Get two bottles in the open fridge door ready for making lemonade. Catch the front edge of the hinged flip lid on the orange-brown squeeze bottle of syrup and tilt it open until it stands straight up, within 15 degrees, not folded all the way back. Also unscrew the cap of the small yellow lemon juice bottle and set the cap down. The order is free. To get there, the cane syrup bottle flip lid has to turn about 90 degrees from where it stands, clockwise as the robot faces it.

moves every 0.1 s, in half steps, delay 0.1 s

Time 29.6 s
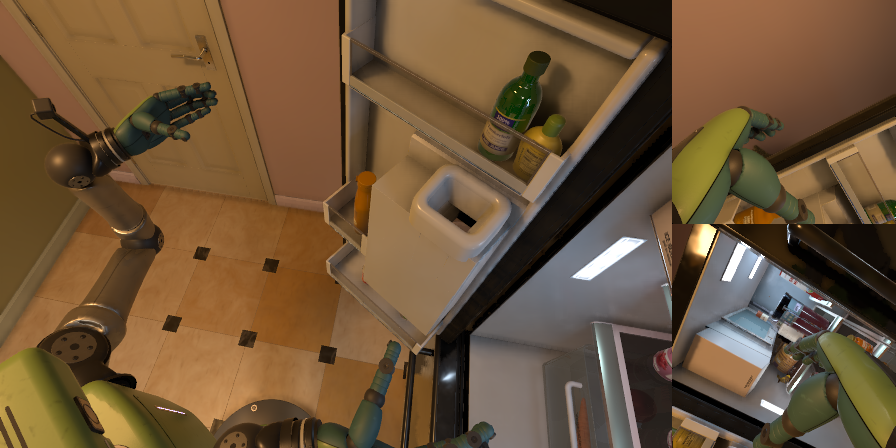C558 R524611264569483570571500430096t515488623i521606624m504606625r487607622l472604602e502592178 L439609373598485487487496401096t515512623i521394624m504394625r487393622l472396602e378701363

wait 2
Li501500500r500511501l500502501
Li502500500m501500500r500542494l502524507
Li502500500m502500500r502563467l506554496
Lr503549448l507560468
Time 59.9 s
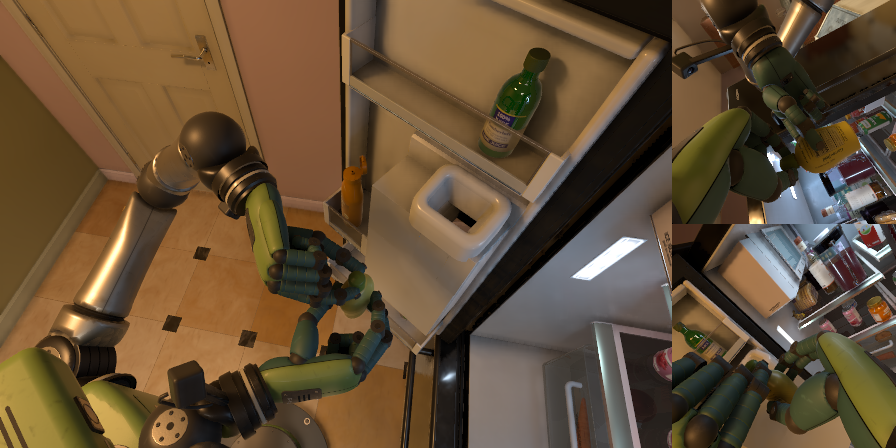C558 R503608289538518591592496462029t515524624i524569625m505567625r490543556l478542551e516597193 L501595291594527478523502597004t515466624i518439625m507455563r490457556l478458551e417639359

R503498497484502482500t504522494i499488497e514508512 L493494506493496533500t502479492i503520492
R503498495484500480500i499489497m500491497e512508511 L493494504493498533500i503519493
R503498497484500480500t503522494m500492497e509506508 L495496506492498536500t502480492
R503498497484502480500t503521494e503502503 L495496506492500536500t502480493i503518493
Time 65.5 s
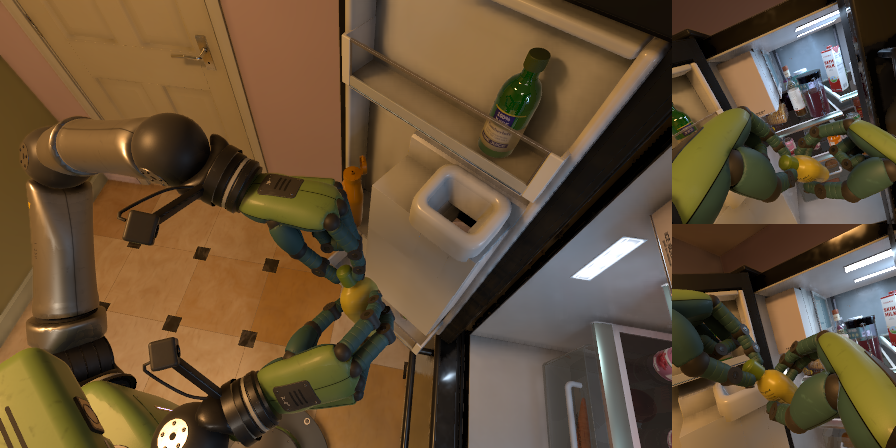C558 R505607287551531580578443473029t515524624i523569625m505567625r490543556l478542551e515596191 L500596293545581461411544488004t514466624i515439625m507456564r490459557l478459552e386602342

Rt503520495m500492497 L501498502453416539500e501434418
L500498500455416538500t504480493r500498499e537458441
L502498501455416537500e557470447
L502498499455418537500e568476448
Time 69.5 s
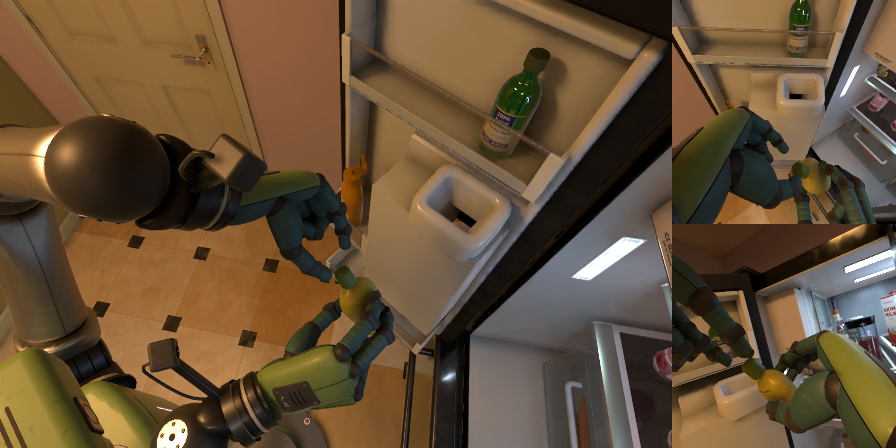C558 R504607287551531580578443473029t515524624i523569625m506567625r490543556l478542551e515596191 L497591295545581462439496421018t515476624i515430625m506456574r490460566l478461560e392595332

L499500498547584461500e481566583
L499500498547584461500e501574581
L502502499547584461500e525582576
L502502501547584461500e547588567
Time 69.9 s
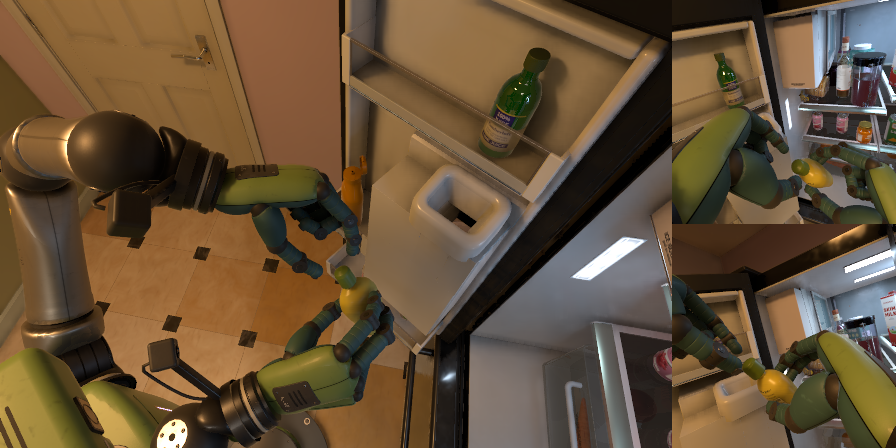C558 R504607287551531580578443473029t515524624i523569625m506567625r490543556l478542551e515596191 L496591295545581462411539477018t515476624i515430625m506456574r490460566l478461560e393610349

L502502501545584463500e568586553
L502502499545586463500e586580535
L502502499547586463500e598568514
L502502499545584463500e604548492
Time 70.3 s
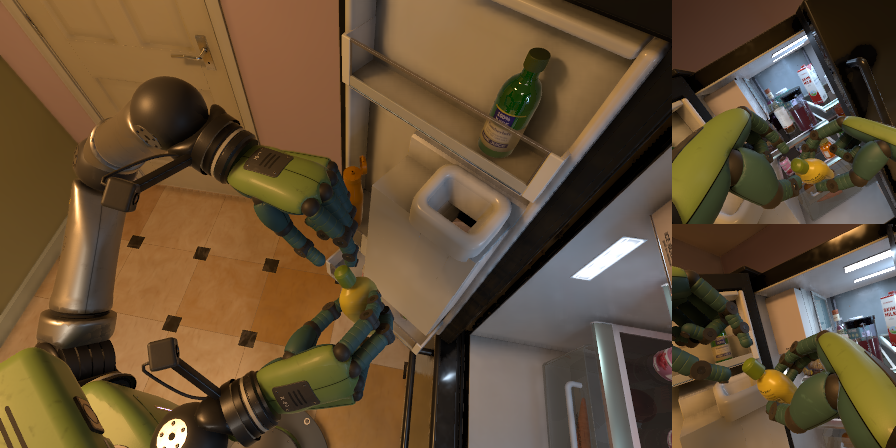C558 R504607287551531580578443473029t515524624i523569625m506567625r490543556l478542551e515596191 L497591295546581462434559546018t515476624i515430625m506456574r490460566l478461560e410626356

L502502499545586463500e603526469
L501502498545584463500e596500452
L501500498540574467500e580482445
L499500498534558473500
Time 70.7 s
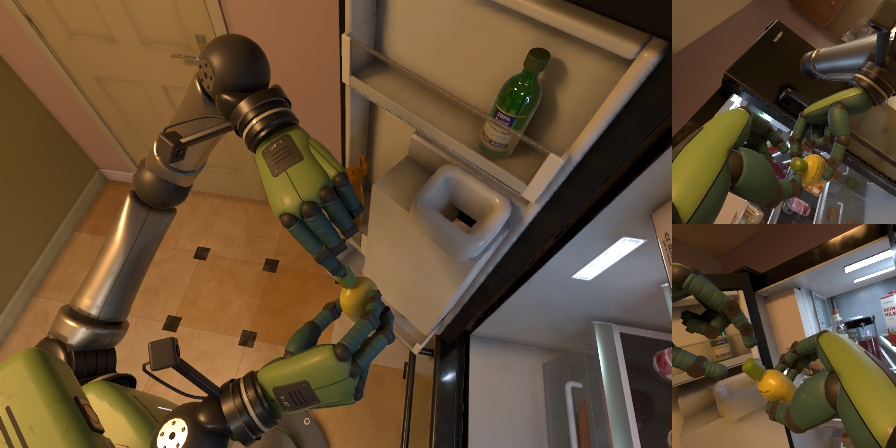C558 R505607287551531580578443473029t515524624i523569625m506567625r490543556l478542551e515596191 L497591295546580462493546588017t515476624i515430625m506456574r490460566l478461560e429628347

R498494501504498505500 L495494497525534478500
R497488503507496510500 L493488498517514480500
R493482504508496512500 L489482499513506475500
R493478504511496516500 L489480499514506471500
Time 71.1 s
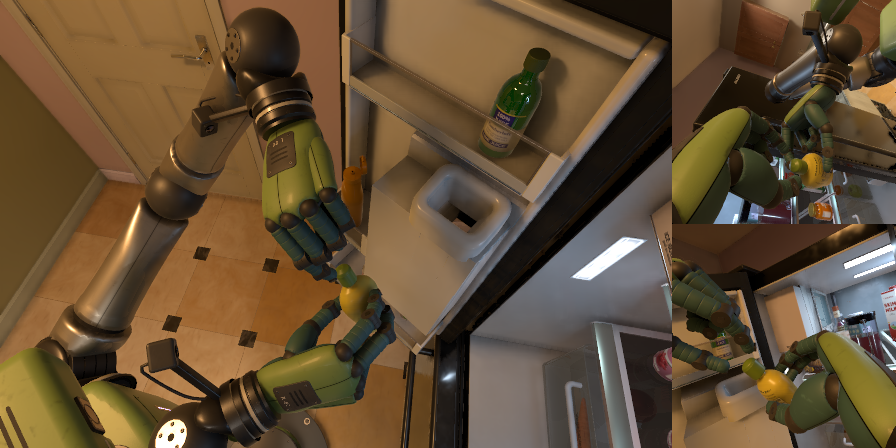C558 R504605287548531582581448472029t515524624i523569625m506567625r490543556l478542551e515596191 L496589295552577464520529593017t515476624i515430625m506456574r490460566l478461560e432625343

R495478504511494517500 L489478499512506469500
R495478504511494516500 L490480501510508470500
R495478506511496516500 L490480503507512469500
R493478506511496516500e488494489 L491482505506514471500e493502506
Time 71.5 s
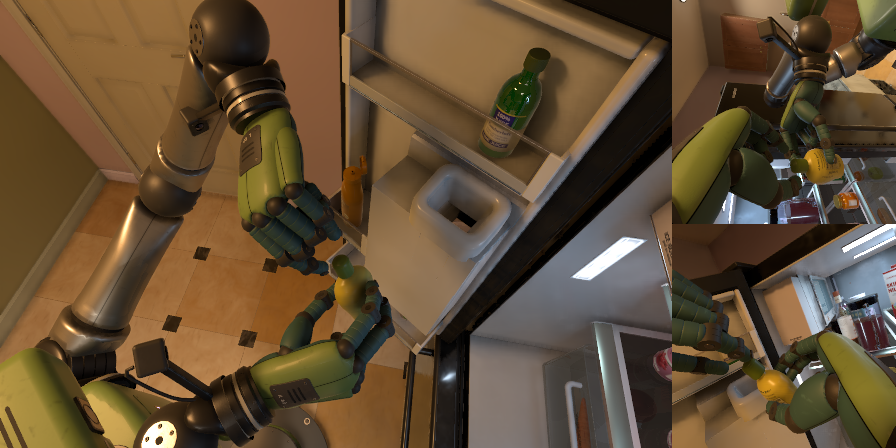C558 R502601288541529586587460471029t515524624i523569625m506567625r490543556l478542551e515596190 L494584295567566467531516594017t515476624i515430625m506456574r490460566l478461560e430624344

R493478506511494517500e488494487 L493482506504516472500e495502506
R493478504511494517500 L493484506502516472500
R495480504511494516500 L496484507498518473500
R495480506511494516500 L497484509497518476500
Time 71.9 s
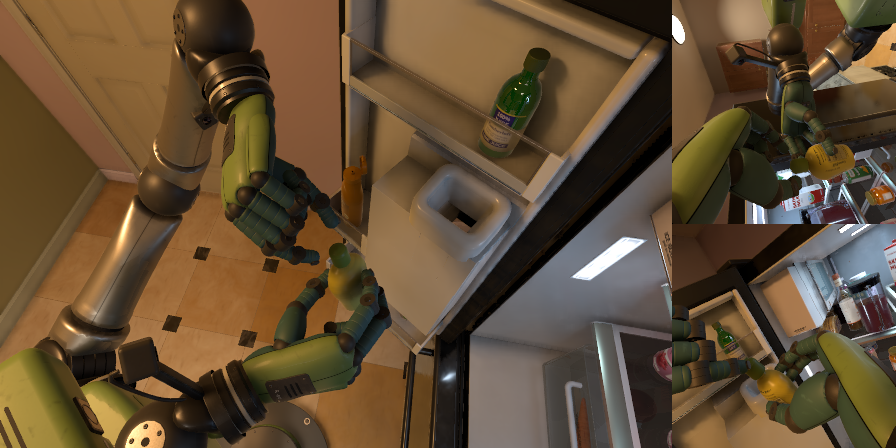C558 R501596290534526590593475472029t515524624i523569625m506567625r490543556l478542551e514596189 L493580296576551459544506589017t515476624i515430625m506456574r490460566l478461560e430626345

R495480504511494517500 L498486509496518478500
R495478506513496517500 L498486509494520479500
R493478506511496516500 L499486511491522478500
R493480506511494516500e506504507 L502488512488522481500
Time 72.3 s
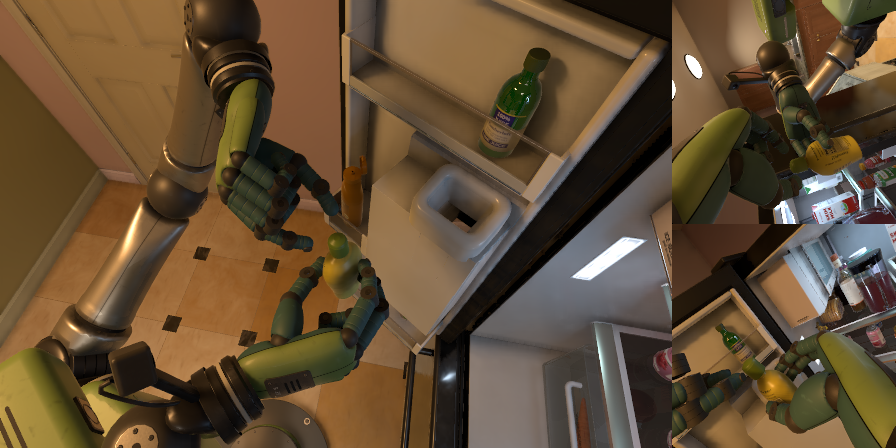C558 R499591291528521594596489474029t515524624i523569625m506567625r490543556l478542551e514596189 L492576298576535446558501582017t515476624i515430625m506456574r490460566l478461560e433629345

R495482504510494514500e508504506 L500490508489518484500
R499488502507496510500e506502505 L502492506491514490500
R496492501504498507500 L501494504494508493500
hold
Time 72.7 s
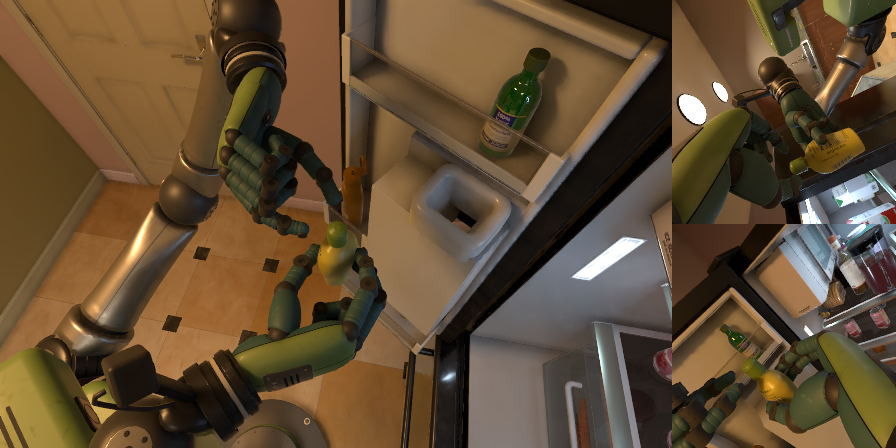C558 R498588292523518596597499477029t515524624i523569625m506567625r490543556l478542551e516597190 L492573300572523434568500574017t515476624i515430625m506456574r490460566l478461560e436631343

hold
hold
R497500503499498498500 L495500504500504500500
R492500509500494500500 L492500509500508500500
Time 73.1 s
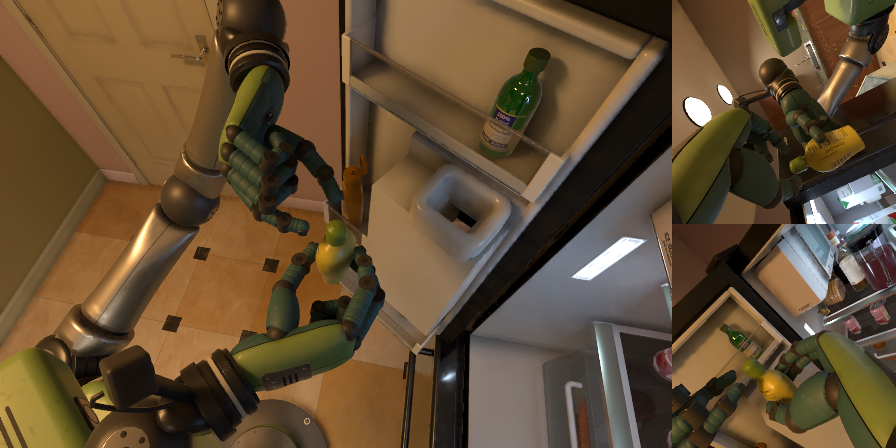C558 R498588292523518596597500477029t515524624i523569625m506567625r490543556l478542551e516597190 L493573300572522434568500573017t515476624i515430625m506456574r490460566l478461560e436631343

R488500514500492500500 L489500514500514500500
R486498515500490500500 L488502516500518500500
R484498517500488500500 L488502514500516500500
R486500517500488500500 L492502509501514502500
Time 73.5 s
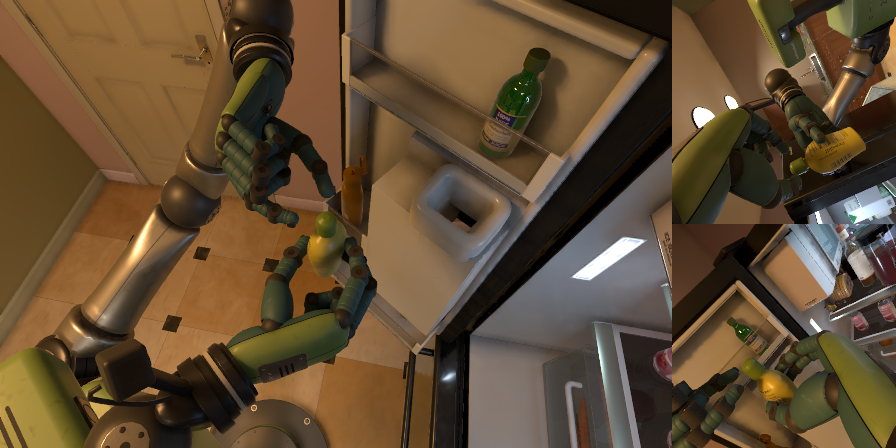C558 R495587295516518597599500483029t515524624i523569625m506567625r490543556l478542551e516597191 L490573302564522426576500565017t515476624i515430625m506456574r490460566l478461560e438629341

R488500514502490499500 L500502500501510502500
R490500509502492499500 L508504491
L511504486
L509504489
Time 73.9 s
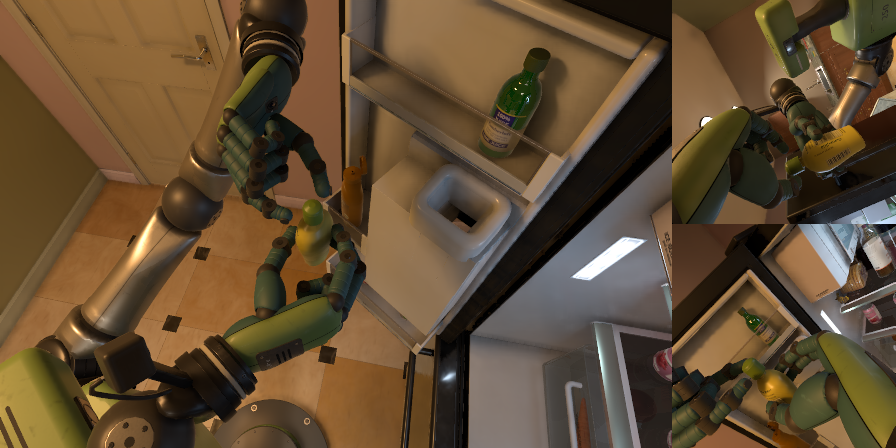C558 R492588298510517598600500490029t515524624i523569625m506567625r490543556l478542551e516597192 L490574302559522423579500561017t515476624i515430625m506456574r490460566l478461560e439628339

hold
L501500498
L500500500t500497500i500503500
Lt500495500i500505500
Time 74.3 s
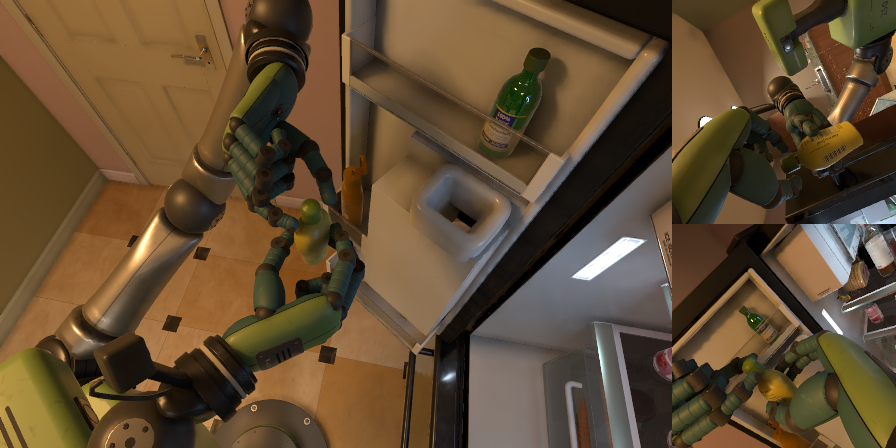C558 R492588298510517598600500490029t515524624i523569625m506567625r490543556l478542551e517597192 L491574300559523423579500561017t515476624i515430625m506456574r490460566l478461560e440629339

Lt500495500i500505500
Lt500495500i500505500
Lt500496500i500505500
Lt499496500i500505500
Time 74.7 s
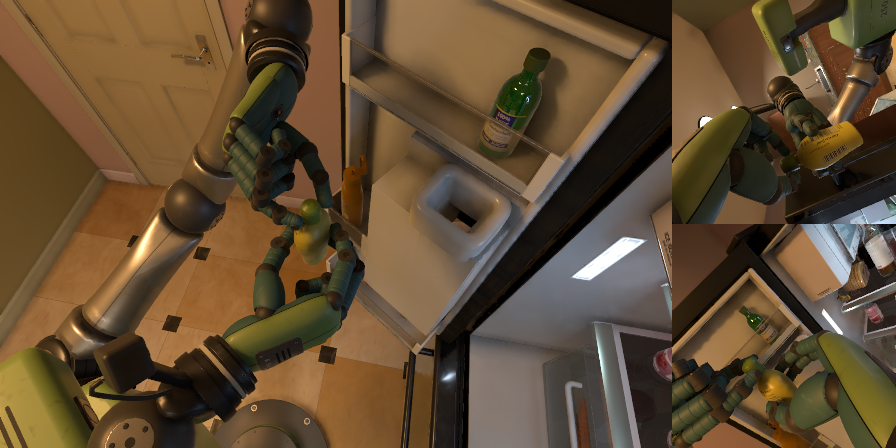C558 R492588298510517598600500490029t515524624i523569625m506567625r490543556l478542551e517597192 L491574301559523423579500561008t515470624i516436626m506456574r490460566l478461560e440629339

Lt499500500i500502500
Lt500493498i501508498m500500499r500500499l501499499
Lt502485495i503515494m500500497r500500497l501500497
Lt502480493i503520492l501500497
